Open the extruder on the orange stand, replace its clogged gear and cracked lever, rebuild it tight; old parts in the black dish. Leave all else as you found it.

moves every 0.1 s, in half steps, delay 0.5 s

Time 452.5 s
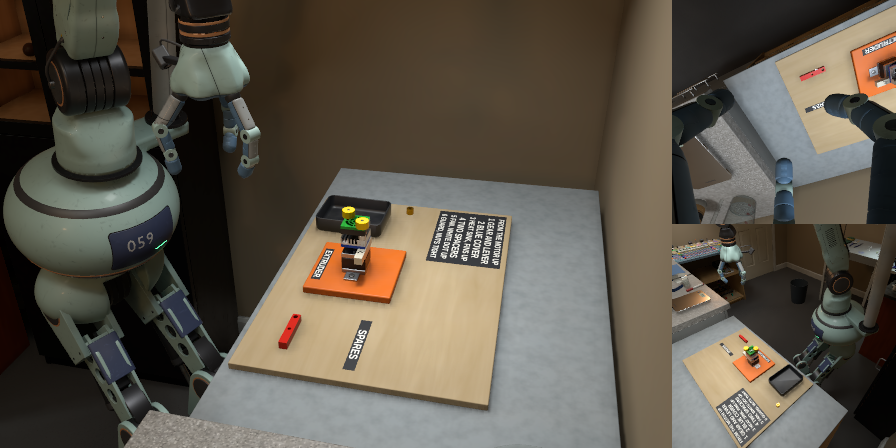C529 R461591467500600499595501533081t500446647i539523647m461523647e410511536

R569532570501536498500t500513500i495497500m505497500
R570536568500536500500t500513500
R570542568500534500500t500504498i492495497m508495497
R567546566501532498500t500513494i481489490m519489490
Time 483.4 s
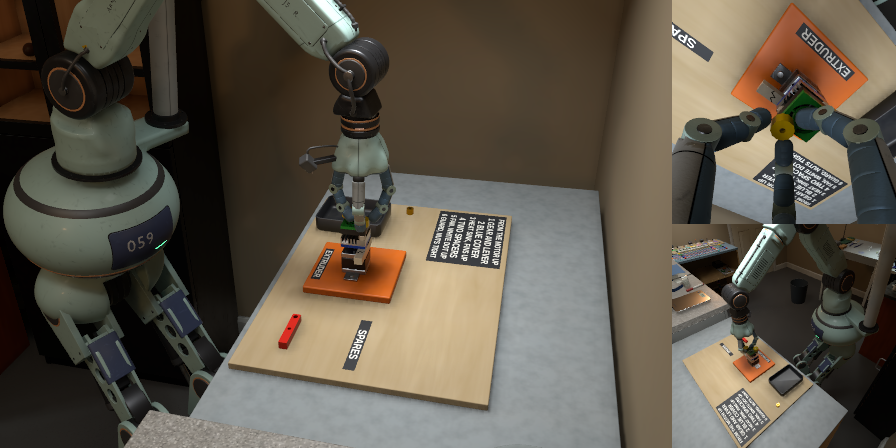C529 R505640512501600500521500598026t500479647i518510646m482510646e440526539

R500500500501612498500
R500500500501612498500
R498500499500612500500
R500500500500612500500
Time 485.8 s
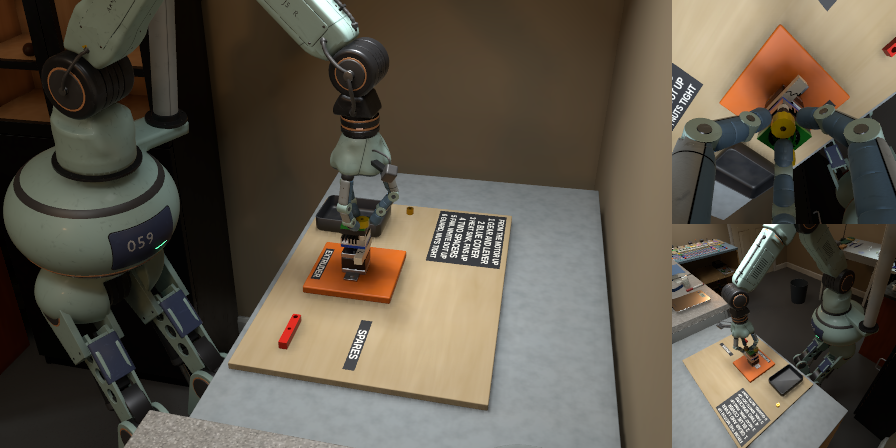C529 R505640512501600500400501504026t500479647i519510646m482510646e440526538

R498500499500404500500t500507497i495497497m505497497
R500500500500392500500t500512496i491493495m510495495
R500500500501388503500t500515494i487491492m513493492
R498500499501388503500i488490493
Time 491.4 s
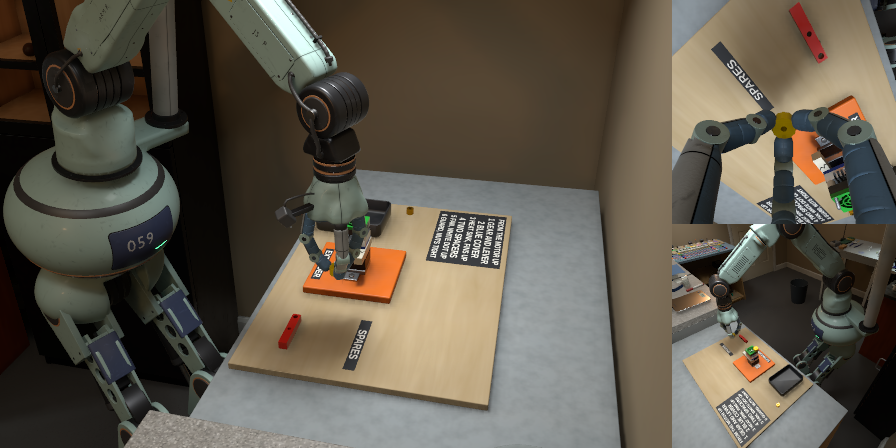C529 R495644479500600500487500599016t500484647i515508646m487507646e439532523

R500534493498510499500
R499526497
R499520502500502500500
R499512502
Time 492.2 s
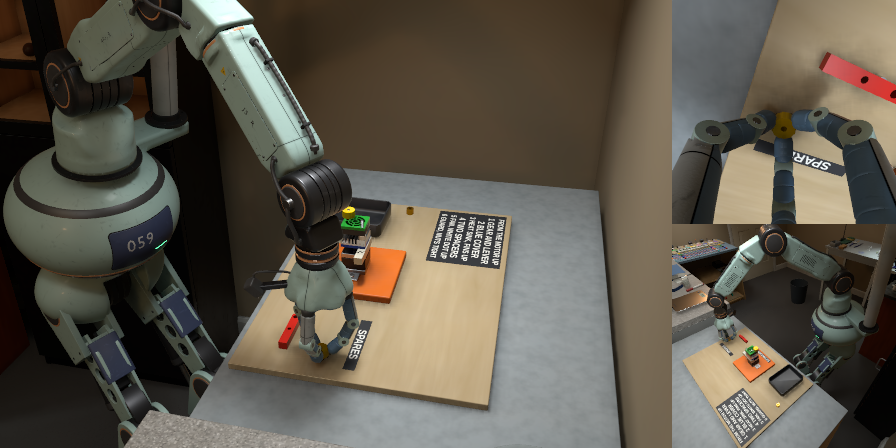C529 R489666461501600500537500593016t500484647i515508646m487507646e442548509

Rt500499500i499500500m501500500
R500498500t500498500i502501500m498501500
R500496500t500496500i504502500m496502500
R500486500t500495500i505502500m495503500
R500474500500502500500t500496499i504502500
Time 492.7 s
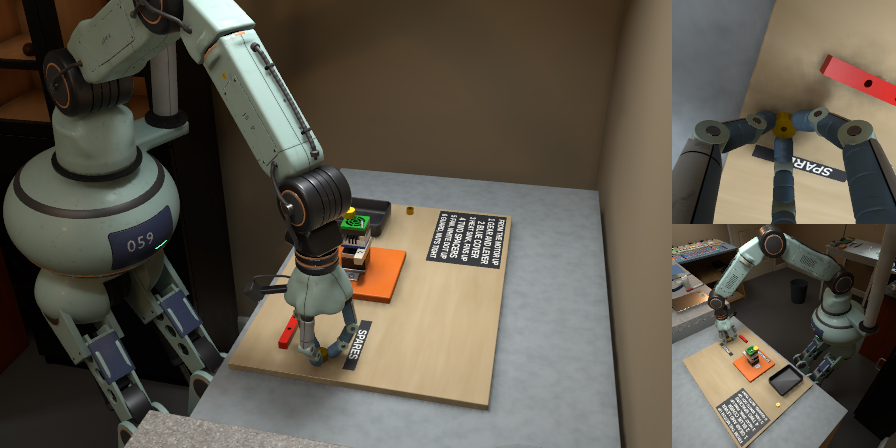C529 R489667461500600500538500592016t500484647i515508646m487507646e443549509

R501468503500512500500t500499499i501501500
R501464506500524500500
R504456517500544500500
R506450528500564500500
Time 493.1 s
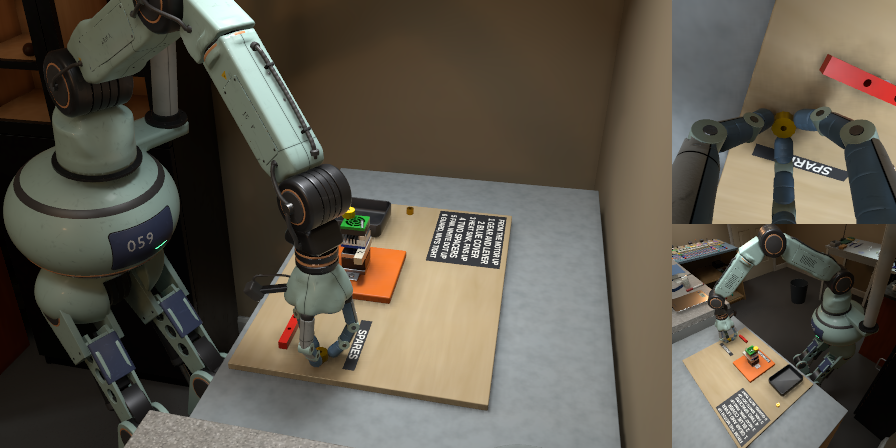C529 R489667461500600500538500593021t500481648i517509646m485508646e443548509

R508448540500580500500
R508452548500588500500
R507458552500594500500
R509462553502596501500
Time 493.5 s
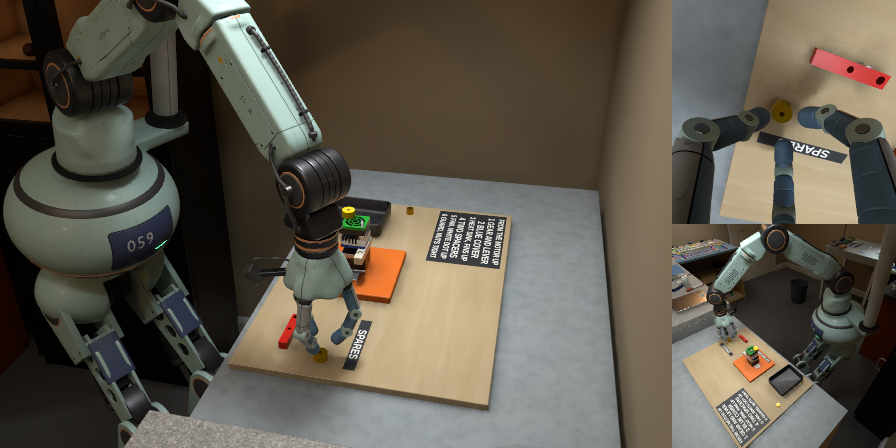C529 R489660462501600500547500588029t500478647i520511646m481511647e441544511

R511464554502596501500
R511468554500596500500
R509472553500594500500
R508474555500596500500
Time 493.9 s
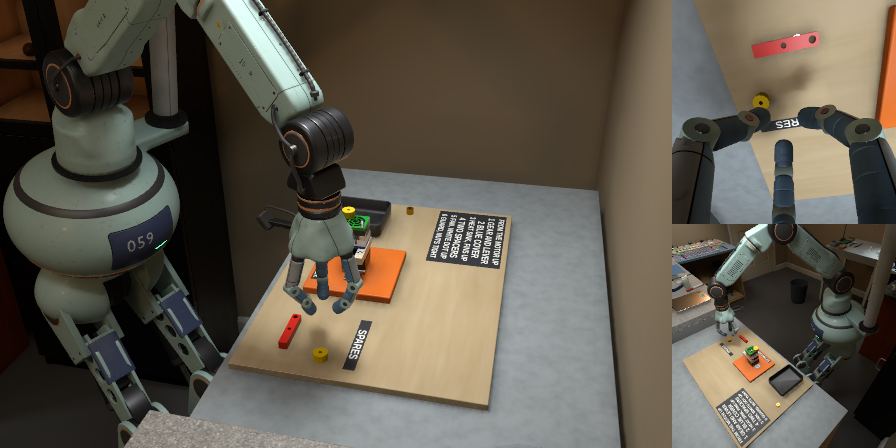C529 R491649470501600499587500549028t500478647i519511646m481511647e438536518

R508478555501594498500
R510478556501596498500
R510478556500596500500
R510480559500596500500
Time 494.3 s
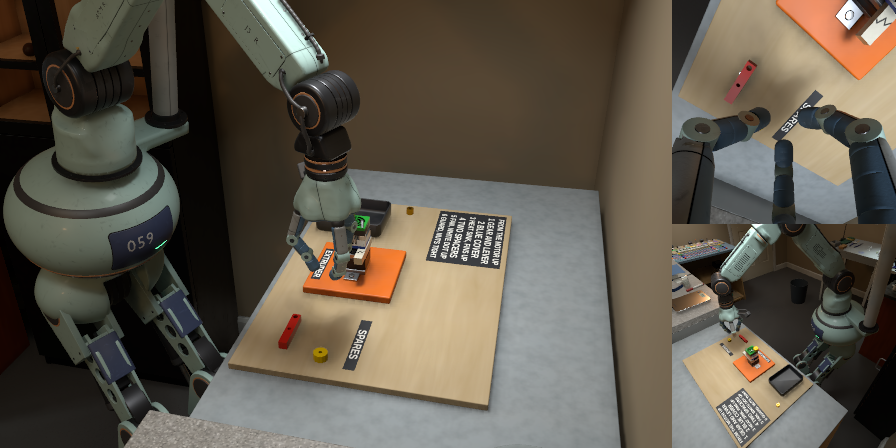C529 R493641482500600499598499478028t500478647i519511646m481511647e436529526

R510484559501594498500
R510486559501596498500
R510490559500594500500
R510494563500596500500
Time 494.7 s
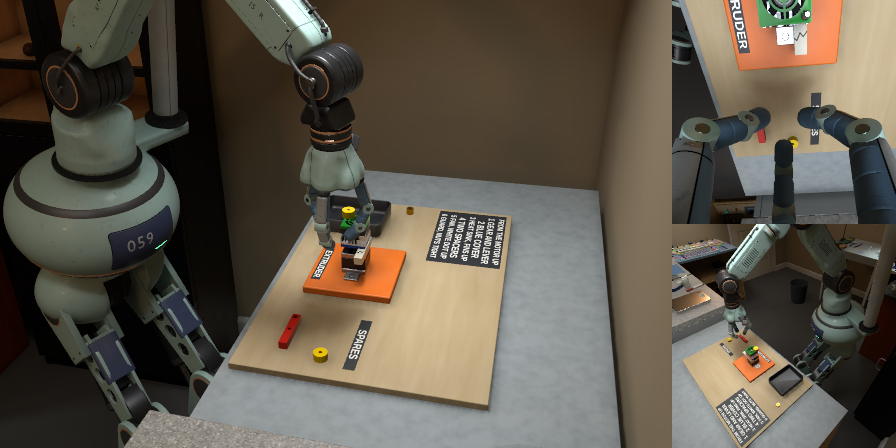C529 R495636494501600499558499419028t500478647i519511646m481511647e434524533

R510504559501588498500
R508512548501576498500
R505518529500558500500
R503518514502536501500
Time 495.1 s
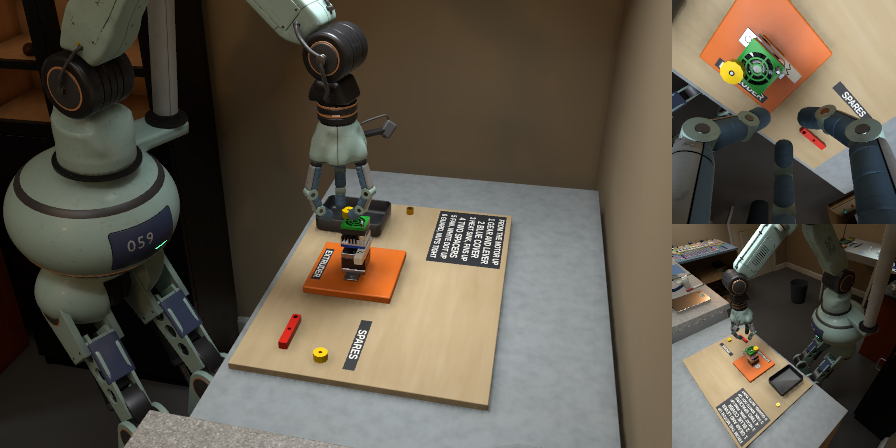C529 R497632507501600499490499401028t500478647i519511646m481511647e432520539

R501512506502520501500
R500504500500506500500
hold
hold
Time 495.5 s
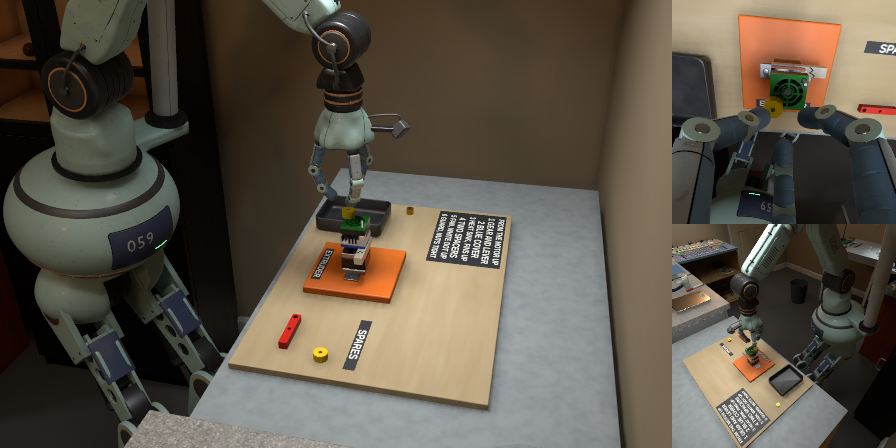C529 R499633520501600499431500428028t500478647i519511646m481511647e433519543

R501508498501498498500
R503516499
R502518501498498499500
R500516500
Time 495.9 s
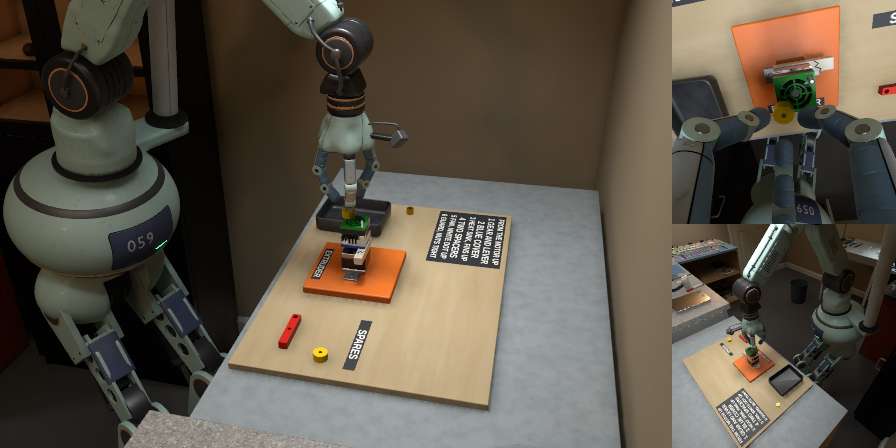C529 R500635522500600499419500441028t500478647i519511646m481511647e434520543

R500516500
R500514500
R500508500
hold
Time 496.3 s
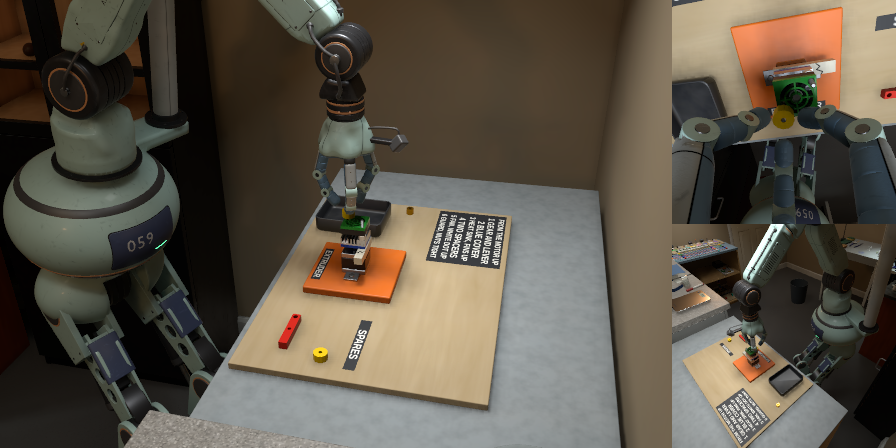C529 R500638522501600500420501441028t500478647i519511646m481511647e435520543

hold
R500500500500496500500t500505500i496498500m505498500
R500500500500492500500
R500500500500482500500t500505500i496498500m505497500
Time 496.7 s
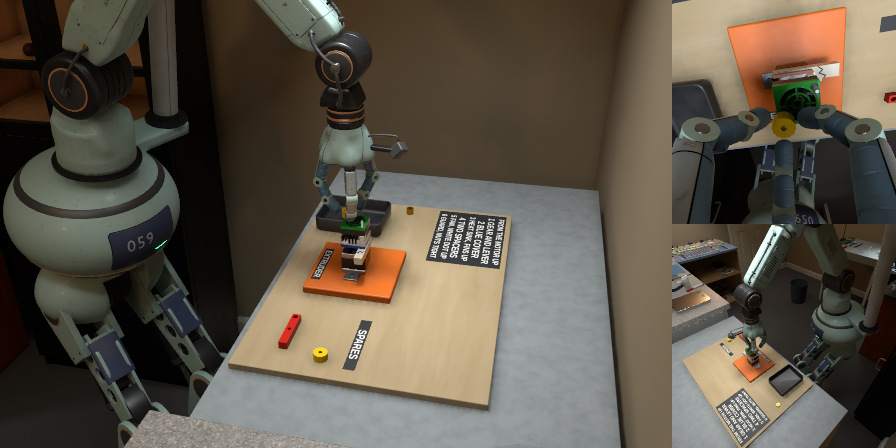C529 R500641522501600499420500440028t500478647i519511646m481511647e436521543

R500500500500468500500t500505500i496498500m505497500
R500500500500434500500t500500499i496497500m500499500
R500500500500400500500t500503499i497498499m504498498
R500502500500388500500t500507497i493494496m510496495
R502500501499382502500t500511495i489491492m515493492
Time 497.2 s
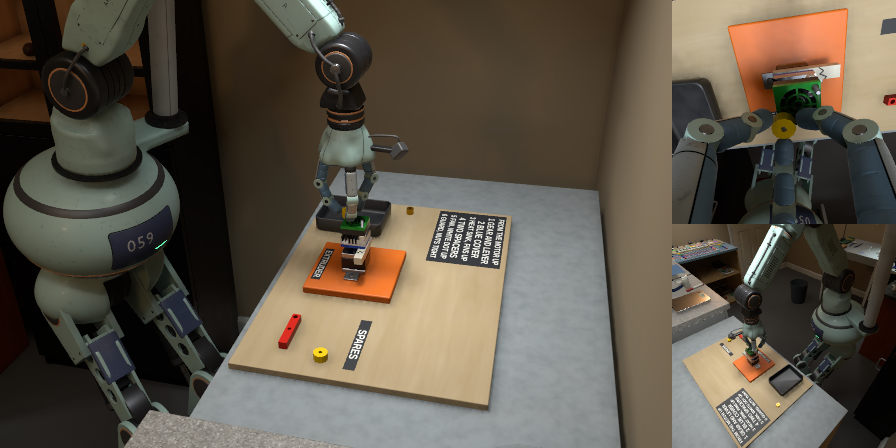C529 R500641522501600499422500438022t500481647i517510647m484510647e437522543

R502500501499380502500t500511495i488490492m515493492
R501500503500384500500
R499498502500382500500i489491493m515493492
R501498503499380502500
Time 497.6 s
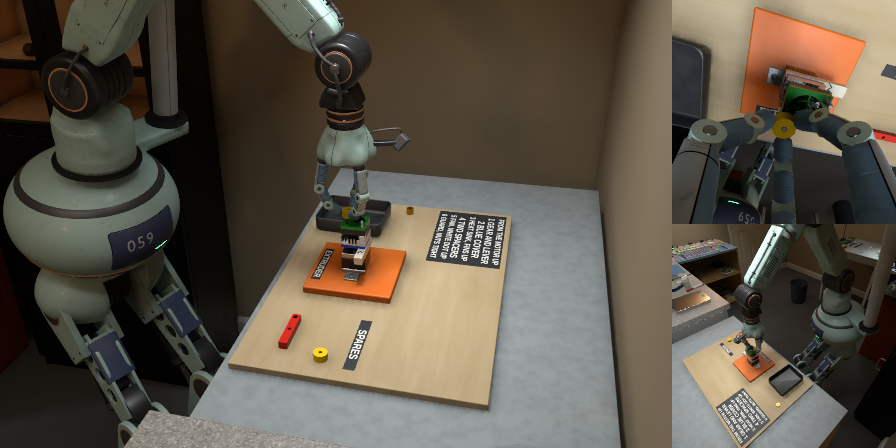C529 R500641522502600499460500409019t500482647i514510647m485508647e436521543

R501500503499384502500
R499498502499382502500
R499498502500382500500
R499500502500384500500
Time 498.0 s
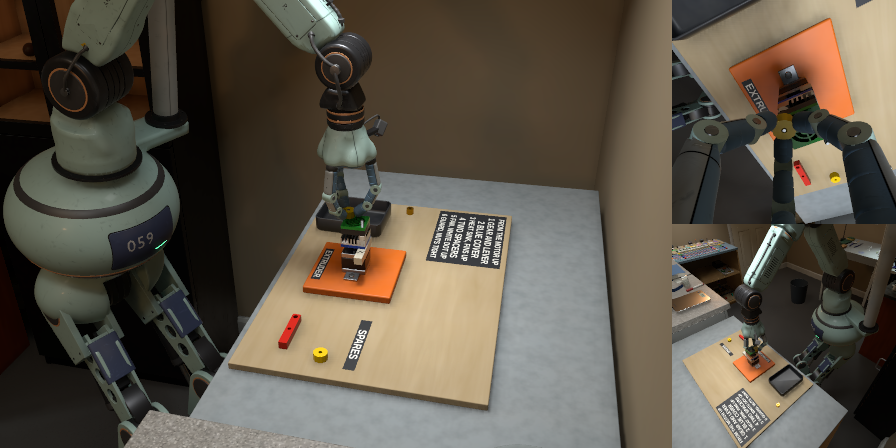C529 R500641522502600499546499411016t500484646i513509646m486507647e436521543

R499498502499382502500i490490493m516494492
R498498503499382502500
R498500503499382502500
R499498502499384502500
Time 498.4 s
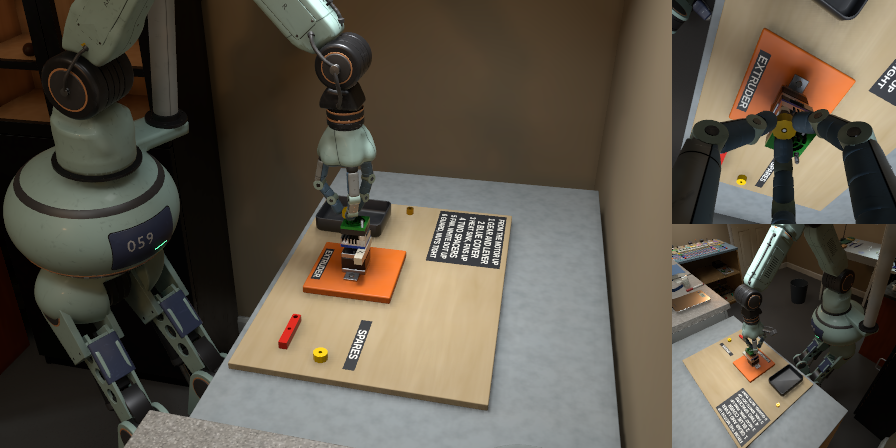C529 R500641522501600499598498481016t500484646i513509646m486508647e436521543

R497498501499384502500
R497498501502382501500
R497498501502382501500
R497498501499384502500
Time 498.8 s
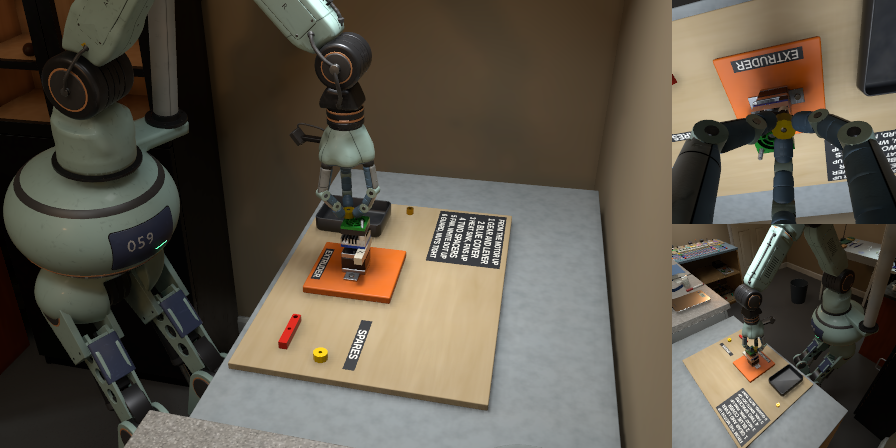C529 R500641522502600499576499565016t500484646i513508646m486508647e436521543

R497498501497384501500
R497498501500388500500
R497498501500432500500
R498498499500478500500
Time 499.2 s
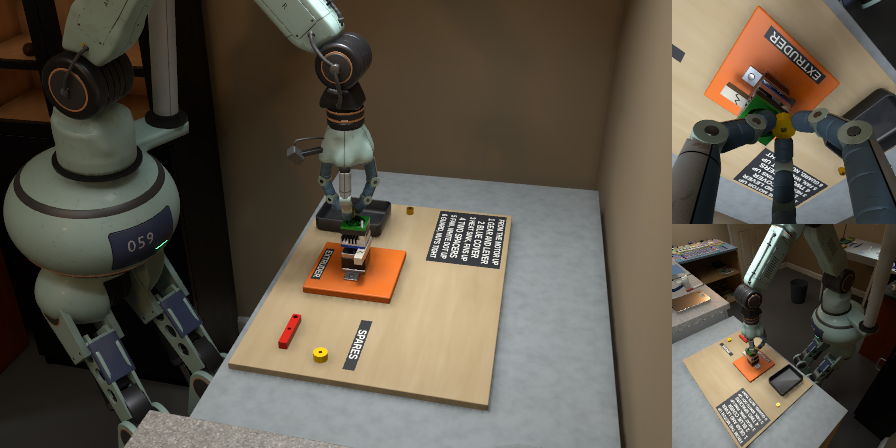C529 R500641522501600500497500600016t500484646i514508646m486508647e436521543

hold
hold
R498500499500504500500t500508496i491494495m510495494
R498500499500510500500t500503499i497498499m504498499
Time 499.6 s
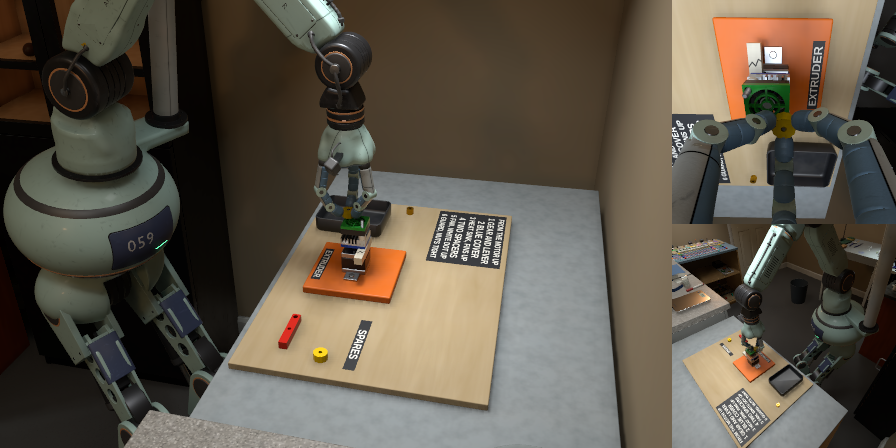C529 R500641522501600500422501562016t500484647i514508646m487508646e436521543

R498500499499520502500t500499500i501500500m499501500
R498500499499534502500t500497500i503502500m497502500
R498500499500566500500t500496500i504502500m496502500
R498500499501596498500m497501500
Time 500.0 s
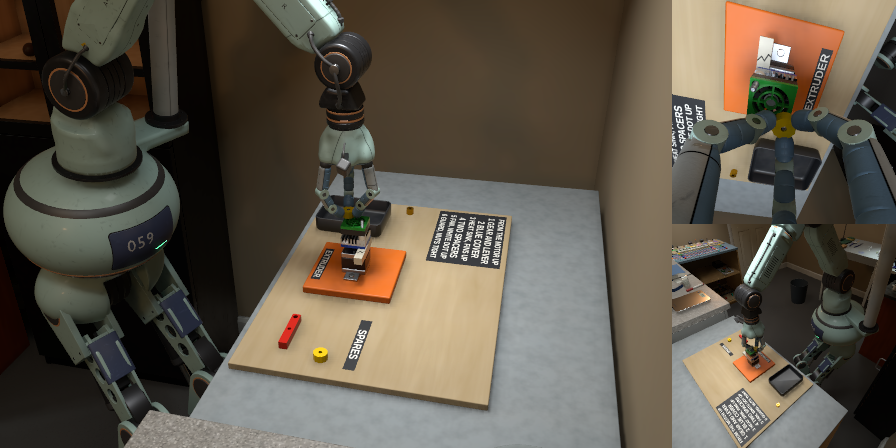C529 R500641522502600500416502554016t500484647i515508646m487508646e436521543

R500500500501612498500i501501500
R500500500500614500500m498501500
R500500500500614500500i500501500
R500500500500614500500
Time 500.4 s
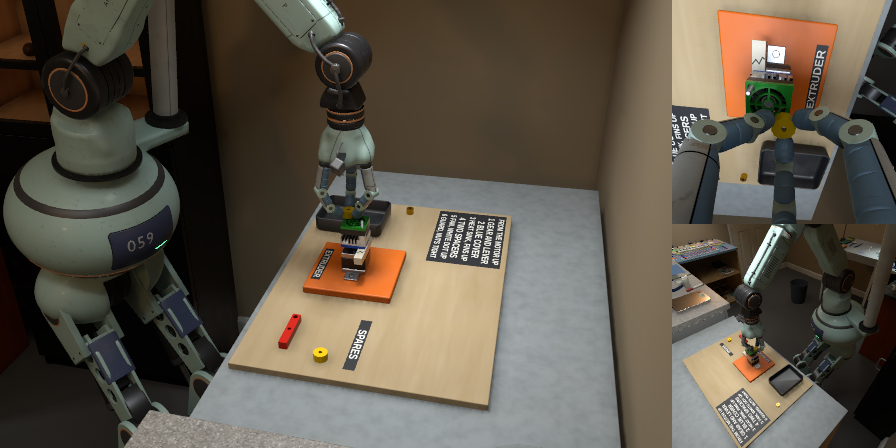C529 R500641522501600499425501566020t500481647i516508646m485509647e437521543

R500500500500612500500
R500500500501610498500
R500500500501614498500
R500500500500614500500
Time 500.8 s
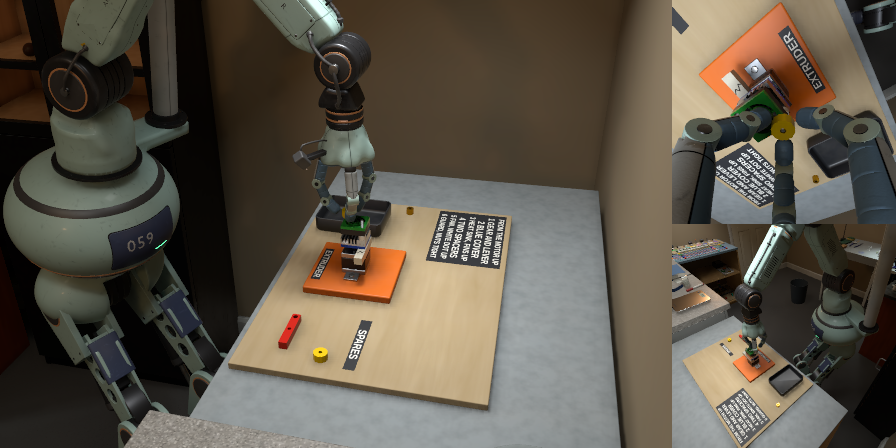C529 R500641522501600499493501600026t500479647i519510646m482510647e436521543

R500500500500614500500
R500500500501612498500
R500500500501614498500
R498500499500614500500
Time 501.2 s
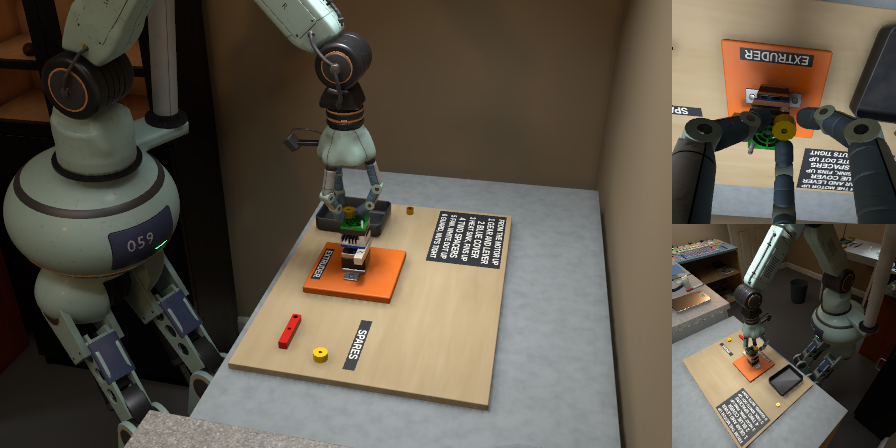C529 R500641522501600499571500571027t500479647i519511646m481511647e436521543

R500500500500612500500
R500500500500612500500
R500500500500612500500
R500500500501612498500
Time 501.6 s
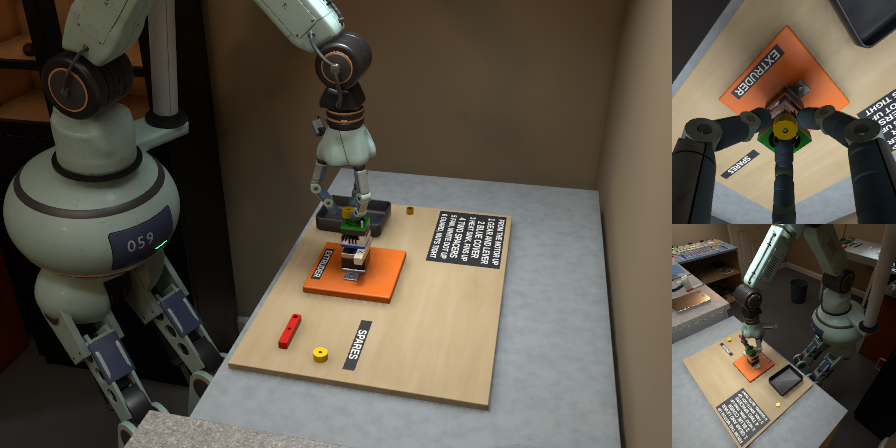C529 R500641522501600499600499492027t500479647i519511646m481511647e436521543

R500500500499614497500
R500500500498614499500
R500500500500612500500
R500500500500612500500
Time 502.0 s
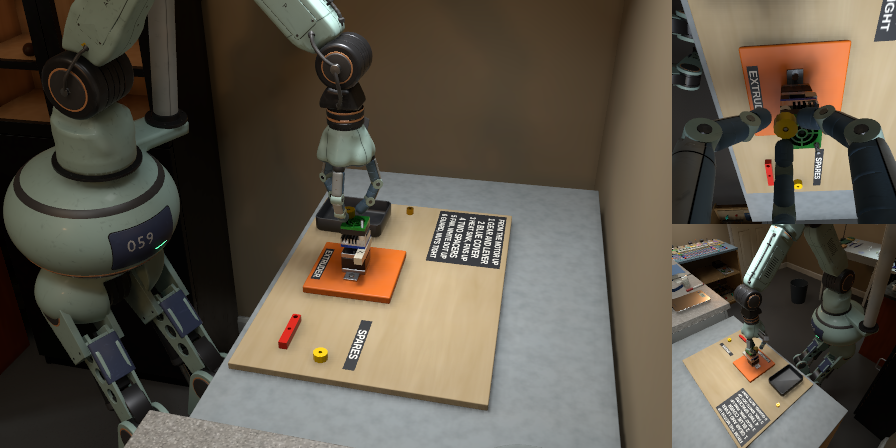C529 R500641522500600499558499419027t500479647i519511646m481511647e437522542

R498500499500614500500
R500500500500614500500
R500500500498614499500
R500500500498604499500
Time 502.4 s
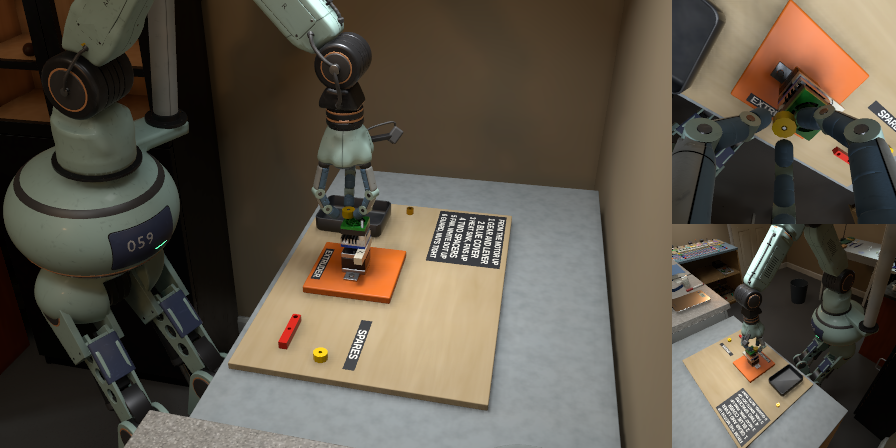C529 R500641522501600499477499403027t500479647i519511646m481511647e436521543

R500500500500566500500
R500500500500524500500
hold
hold
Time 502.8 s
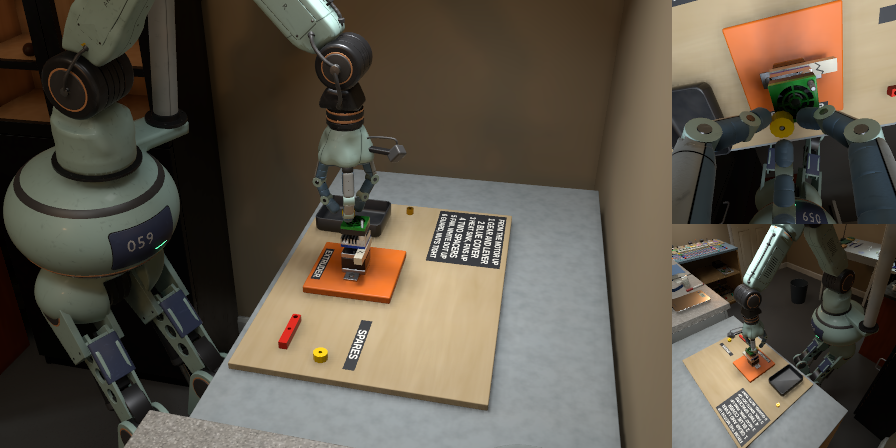C529 R500641522500600500411500454027t500479647i519511646m481511647e437522542

R500500500500496500500t500506500i496498501m505497500
R500500500500492500500
R500500500500482500500t500503500i495497500m505497500
R498500499500468500500t500500499i494497499m505497499
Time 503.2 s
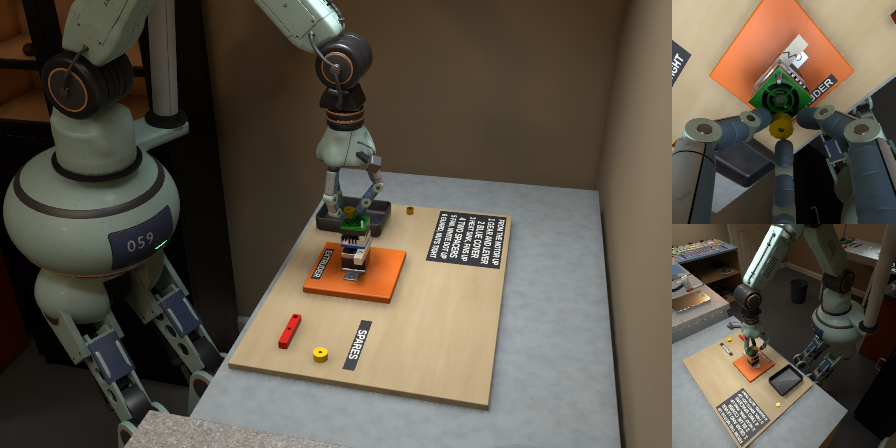C529 R500641521500600499400500503027t500479647i519511646m481511647e437522542

R498500499500436500500i494497499m501499499
R501500498502404501500t500505498i498499499m504498498
R501500498502390501500t500510497i494496496m509496496
R501500498500388500500t500513495i489493493m514493493
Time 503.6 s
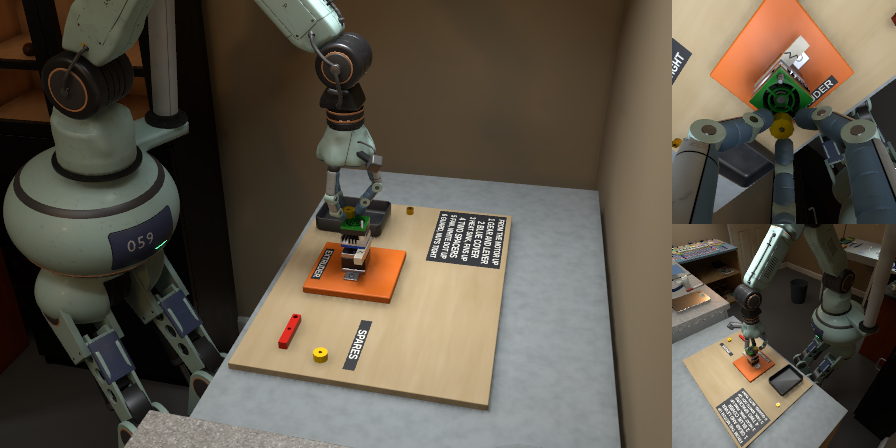C529 R500641521501600499400501500021t500481648i516510647m484509647e437522542

R500500500500388500500t500514494i487492492m516492492
R500500500499388502500
R501500498499386502500t500513494m514491492
R501500498502386501500m513491492
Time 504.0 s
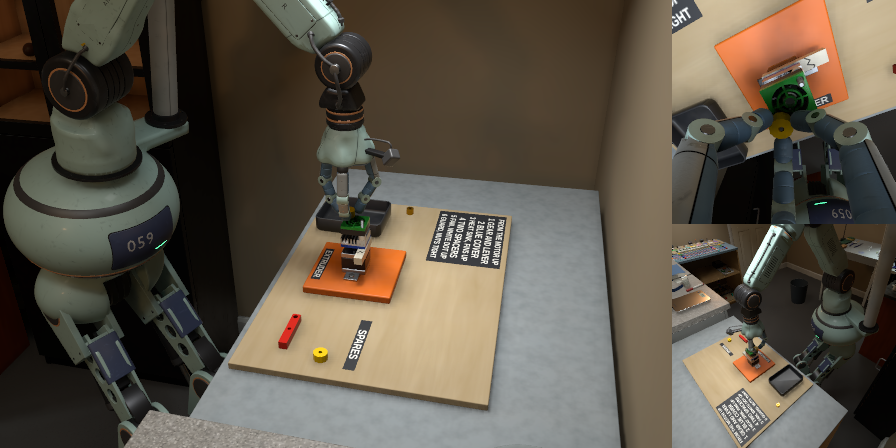C529 R500641521501600499411500454019t500481647i513508647m485508647e437522542

R500498500502386501500
R500498500500388500500
R500500500500388500500
R500500500500386500500
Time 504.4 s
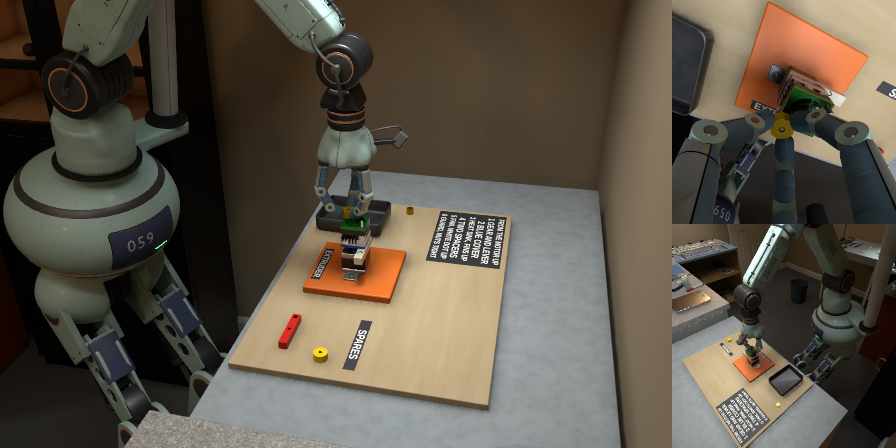C529 R500641521500600499476499403016t500482647i513507646m487508647e437522542

R500498500500386500500
R500498500499386502500
R500500500499386502500
R500500500502390501500
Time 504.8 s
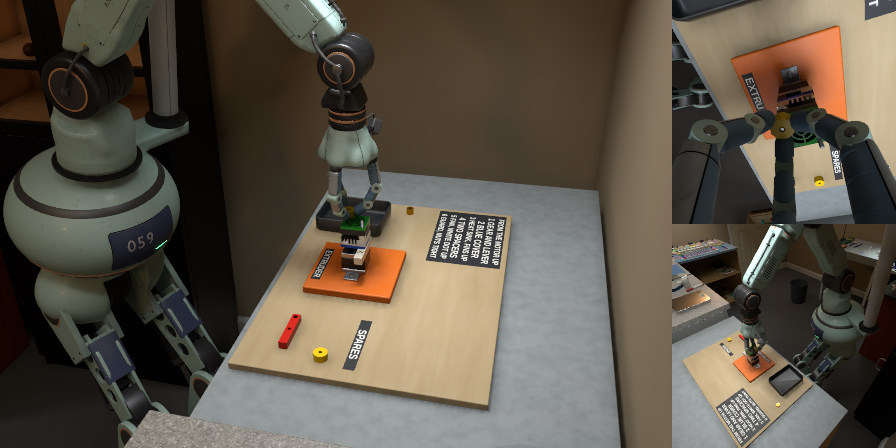C529 R500641521500600499549499413016t500482647i513507646m487508647e437522542

R499498502502388501500
R499498502500388500500
R499500502500386500500
R498498499499386502500
